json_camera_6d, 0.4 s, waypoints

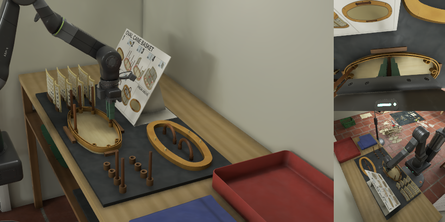R -212 15 1680, -3 90 44, 46 40 -79, 9. Base. Camera 824, 4 -90 -44
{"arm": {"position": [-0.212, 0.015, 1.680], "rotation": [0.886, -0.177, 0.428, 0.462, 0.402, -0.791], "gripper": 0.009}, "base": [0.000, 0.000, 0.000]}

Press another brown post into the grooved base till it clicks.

{"arm": {"position": [-0.212, 0.014, 1.679], "rotation": [0.886, -0.176, 0.429, 0.462, 0.402, -0.791], "gripper": 0.029}, "base": [0.000, 0.000, 0.000]}
